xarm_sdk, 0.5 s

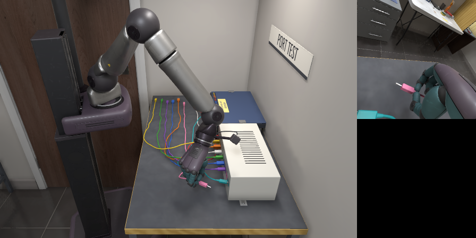R 319 -415 62, 2 -2 -100, -80 -59 0, 0, tips 17 38 106, 19 52 108, 7 45 63, -10 43 56, -22 42 51. Base. Camera 104 -1018 710, 21 82 -52, 97 -26 -1
arm.set_servo_cartesian([318.9, -415.0, 62.4, -179.8, -1.5, -53.5])
arm.set_gripper_position(0)
arm.move_thumb(17.3, 37.9, 106.0)
arm.move_index(19.4, 51.6, 108.0)
arm.move_middle(6.6, 45.1, 62.7)
arm.move_ring(-10.1, 43.0, 55.7)
arm.move_little(-21.9, 41.8, 50.7)
base.move(0.0, 0.0, 0.0)

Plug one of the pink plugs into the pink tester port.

arm.set_servo_cartesian([347.6, -383.3, 57.3, -179.9, -2.4, -24.7])
arm.set_gripper_position(1)
arm.move_thumb(18.5, 48.4, 100.6)
arm.move_index(21.2, 41.6, 101.5)
arm.move_middle(6.6, 44.8, 62.9)
arm.move_ring(-10.4, 42.4, 56.0)
arm.move_little(-21.5, 41.8, 50.7)
base.move(0.1, 0.0, 0.0)
